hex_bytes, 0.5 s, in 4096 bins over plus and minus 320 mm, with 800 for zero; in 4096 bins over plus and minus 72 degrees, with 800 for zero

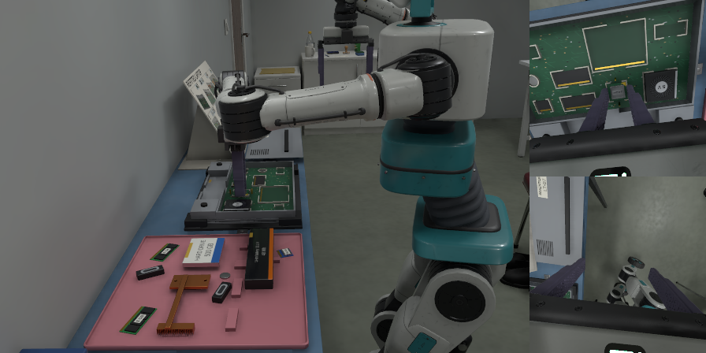R 232 284 1538, 0 100 0, 100 0 -4, 128. L -80 465 1166, 0 100 -1, -4 -1 -100, 37. Base. Camera 503, -1 35 94, 100 4 0

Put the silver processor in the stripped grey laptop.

800800800800800800000800800800800800800A28800800800
